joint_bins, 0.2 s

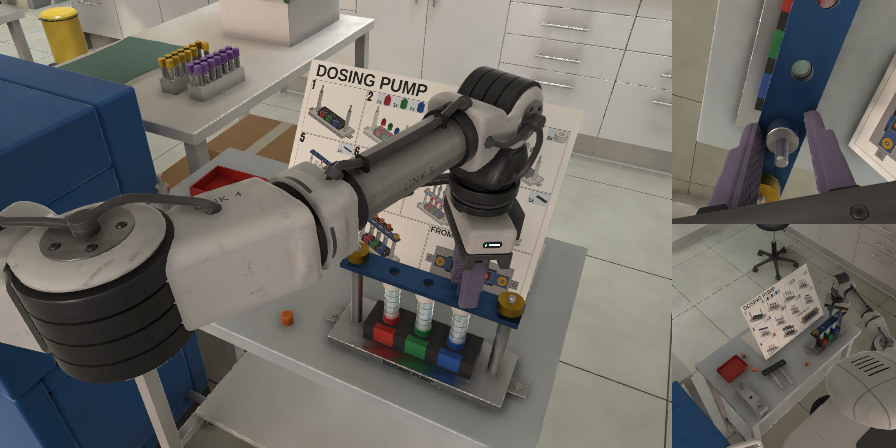R joints 86 94 -90 69 93 -93 41, 634 -495 139, -1 -1 -100, 85 53 -1, 31. Torso joints 690. Base. Camera 167 -597 579, 68 41 -61, 50 -86 -1

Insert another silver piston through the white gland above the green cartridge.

127 132 132 126 130 123 127 88 128 128 128 128
